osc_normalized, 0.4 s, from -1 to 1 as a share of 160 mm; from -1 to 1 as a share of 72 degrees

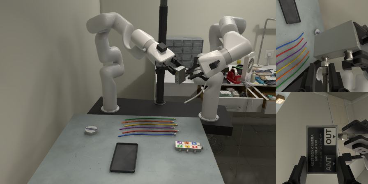R 430 101 371, 52 75 -41, -74 63 21, 44. L 400 177 337, 23 -86 -46, -18 -50 85, 20. Camera 1442 110 665, -91 -16 -38, -17 98 0

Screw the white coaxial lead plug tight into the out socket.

[0.000, 0.000, 0.000, 0.000, 0.000, 0.000, 0.23, -0.018, -0.007, -0.042, -0.451, 0.394, 0.138, 0.56]
